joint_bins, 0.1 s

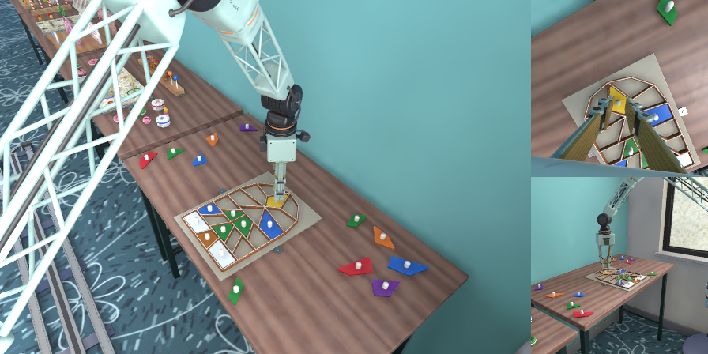R joints -20 50 94 0 35 55, 818 283 67, 0 0 -100, -57 -82 0, 30. Torso joints 154. Base. Camera 277 -363 863, 45 60 -66, 80 -60 0

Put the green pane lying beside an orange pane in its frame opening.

132 128 125 128 130 126 43 128 128 128 128
